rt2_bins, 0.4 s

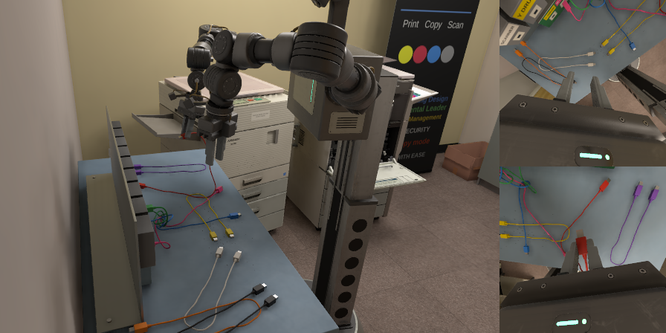R 528 -174 232, 22 13 -97, 49 -87 -1, 17. L 482 319 351, 6 -6 -100, -70 -71 0, 32. Base. Camera 614 1281 789, -21 -88 -43, -98 20 6

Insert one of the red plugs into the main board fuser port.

0 128 129 128 128 128 128 255 127 129 128 128 128 128 182 128 128 161
